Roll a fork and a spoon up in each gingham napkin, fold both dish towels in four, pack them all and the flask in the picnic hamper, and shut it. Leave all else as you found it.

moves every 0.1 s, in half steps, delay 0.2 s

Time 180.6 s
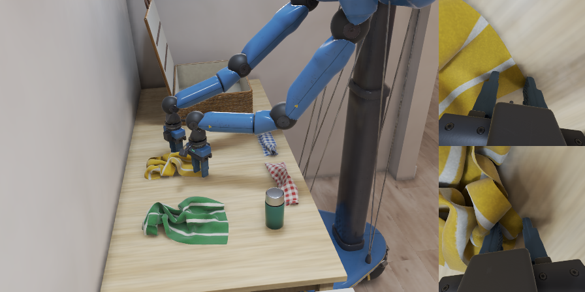C531 R439731617500600500436500577033e510644642 L466731580500600500569500427039e545664566

R500506500
hold
L500508500500500500490
hold
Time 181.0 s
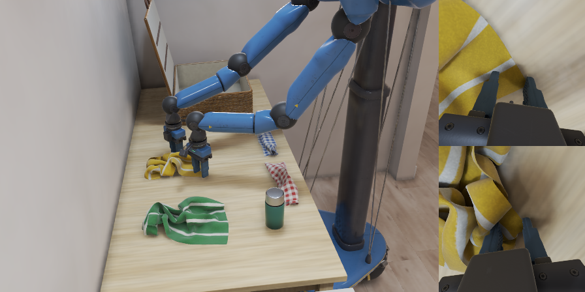C531 R439731617499600500436500577033e510643642 L466731580500600500569500427038e544664566

L501508499500500497509
hold
hold
L501508499500500500500
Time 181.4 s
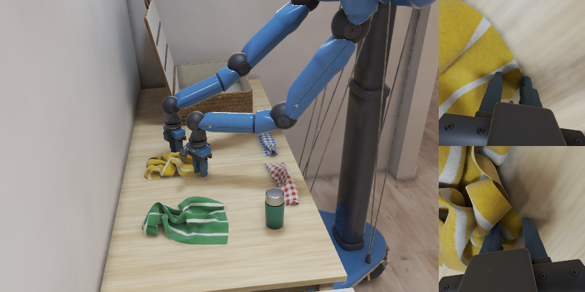C531 R439731617499600499436500577033e510643642 L466731580500600500569500427029e544664566

hold
R500506500501500499497 L500508500500500500497
hold
hold
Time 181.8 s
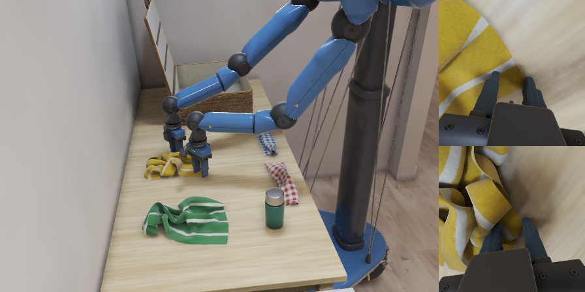C531 R439731617499600499436500577033e510643642 L466731580499600500569500427037e544664566

hold
R501506501500500500497 L501508499500500497497
hold
R501506501500500500497 L501508499500500500497
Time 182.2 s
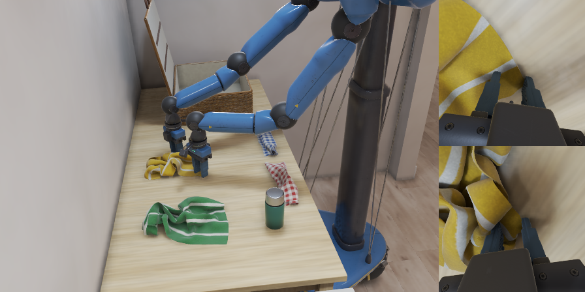C531 R439731617500600500436500577030e509642641 L466731580499600500569500427035e544664566

hold
R501506501501500499497 L501508499499500499497
hold
R500506500501500499497 L500508500500500500497
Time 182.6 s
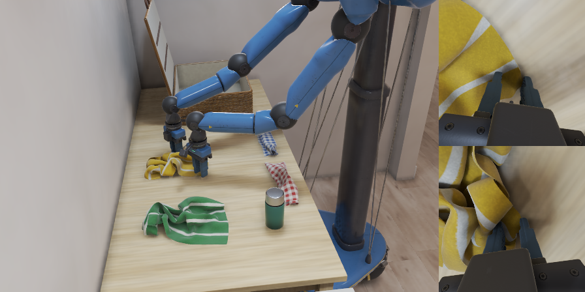C531 R439731617499600499436500577025e510644642 L466731580499600500569500427030e544664566

hold
R500506503500500500497 L501508499501500499497
hold
R501506501501500499497 L501508499499500499497
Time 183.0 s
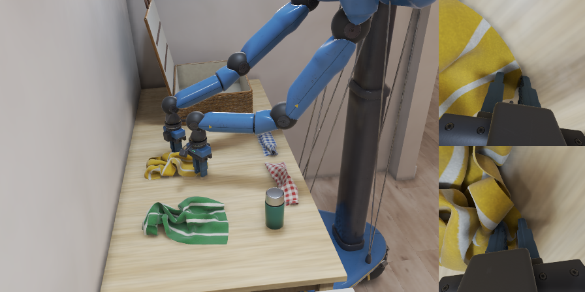C531 R439731617500600500436500577020e509642641 L466731580499600500569500427025e544664566

hold
R501508501500500500497 L500508500500500500497
hold
R501506501501500499497 L501510499500500497497
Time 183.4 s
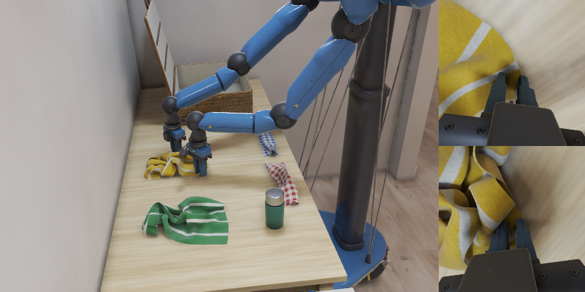C531 R439731617500600500436500576015e509642641 L466731580500600500569500427020e544664566

hold
R500508500500500500497 L500508500500500500497
L501508499500500500500
R501508501 L503508500499500499497
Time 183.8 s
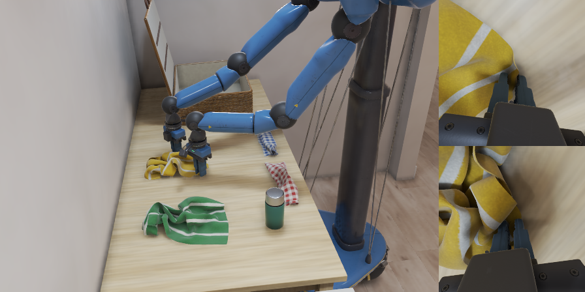C531 R439731617500600500436500576011e509642641 L466731580500600500569500427015e544664566

R501508501
L500510500501500499497
hold
R501506501
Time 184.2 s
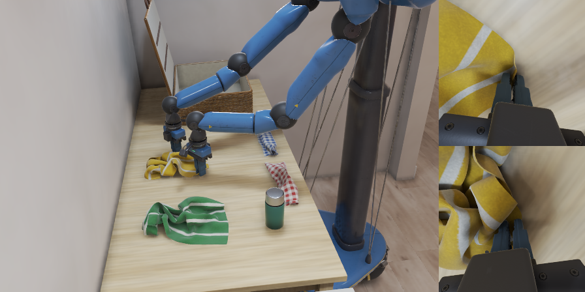C531 R439731617499600500436500576009e510643641 L466731580500600499569500427008e544664567

L501508499
R501508501
hold
hold
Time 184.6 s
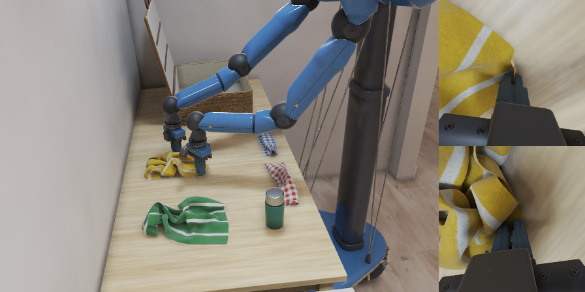C531 R439731617499600500436500576009e510644642 L466731580500600500569501427004e544664566

R503486503500506497495 L501486499499498499500
R505462506500514497495 L504460499499494499500
R505440509499520501500 L504436502499488501500
R509426513496524504500 L510424502497484506500
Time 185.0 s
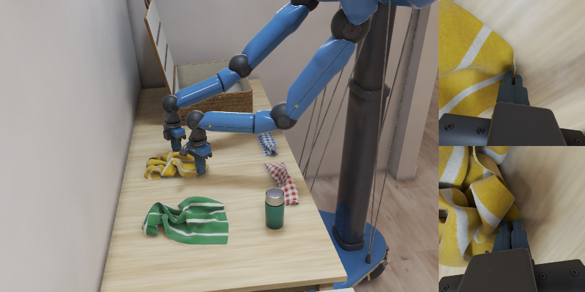C531 R440728617500600500438500579007e511645642 L466729580500600500570500428003e545665566

R511424517491526508500 L513424502494480511500
R509428519488526511500 L513430502492478518500
R508436520485526514500 L513436502492476518500
R505438523485526514500 L515440502492476518500
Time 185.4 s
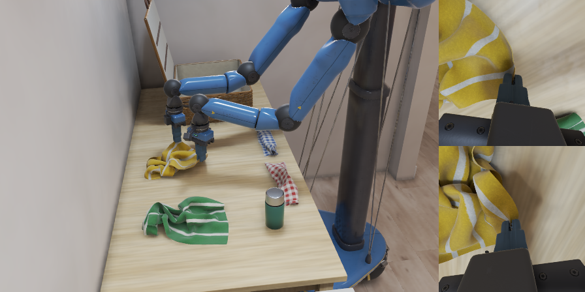C531 R441713620495600495453502588003e519655646 L468713580494600496578503438003e548667567

R506440524487526515500 L515442502492476518500
R508440523487526515500 L518442502491476519500
R509440522484524515500 L518440502491478519500
R508438517482522513500 L517440504491482519500
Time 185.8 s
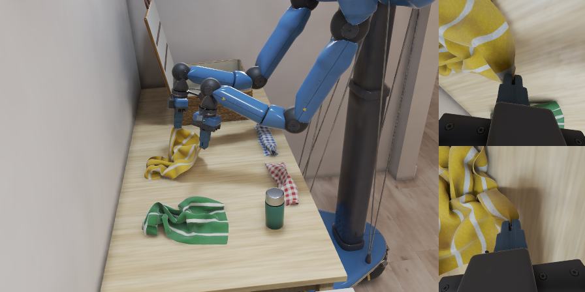C531 R443700625482597487471507595003e527662652 L471699581480597488587512453003e555670568

R508438514481522512500 L513438505492486521500
R509438513480520513500 L511438506492490521500
R509438513478520515500 L512440508491492522500
R511438512477520513500 L512438508491492522500
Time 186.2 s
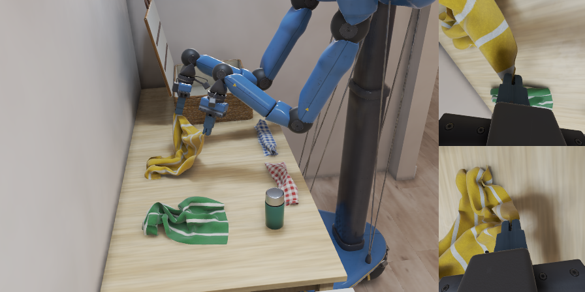C531 R444686629469592478486519597003e533666656 L475686582467592479590524463003e559671570

R509436510478520512500 L512436510491490522500
R509438510478520512500 L511438512492490521500
R509442510478518512500 L509444513491492519500
R508450509483516511500 L508448512492494518500
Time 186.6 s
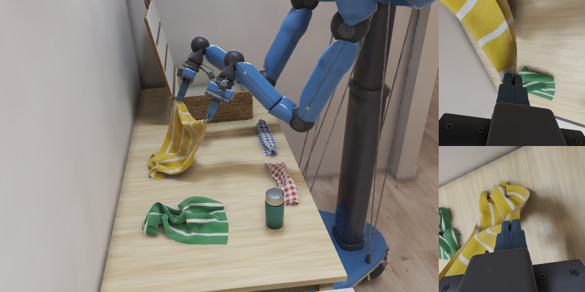C531 R447672631455584469498534594003e537668659 L478672584454583470587537467003e561672572

R507460505487512509500 L505458509494496514500
R506468503490508507500 L505470506495496510500
R503484503494504503500 L503484503497496506500
R501496501
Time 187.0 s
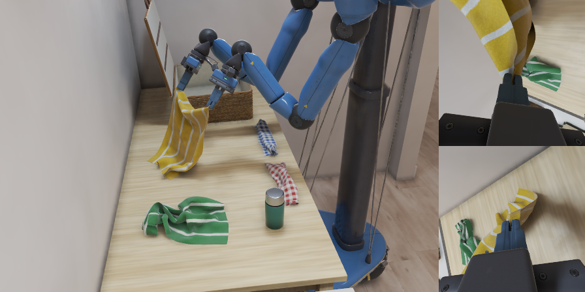C531 R449661633445575464505546588003e540670661 L479661586445575464583546469003e562671577

R500500500
hold
hold
hold
